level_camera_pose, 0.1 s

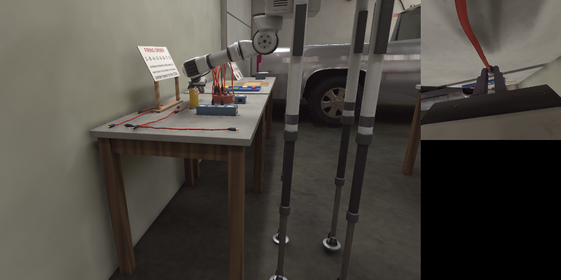R -67 241 1857, 24 71 66, -94 0 34, 14. Base. Camera 1102, -1 31 95, 100 3 0
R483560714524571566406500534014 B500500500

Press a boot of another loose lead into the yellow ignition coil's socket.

R482557712524575562407501536000
